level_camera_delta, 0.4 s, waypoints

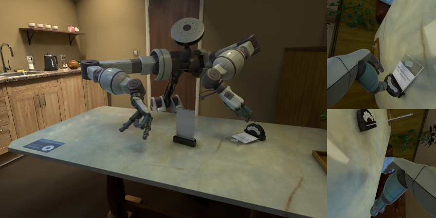R -138 359 859, -44 67 -60, 81 1 -59, 85, tips 21 -13 152, 22 129 153, 9 54 93. L 402 323 974, 63 74 24, -33 -3 94, 36, tips 21 -30 153, 29 -86 155, 6 -86 155. Camera 447, 0 28 96, 100 0 0

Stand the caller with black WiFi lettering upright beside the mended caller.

R500500500500500500499t500500500i500500501m500500500 L528521502500489491501t500500500i500499499m500500500
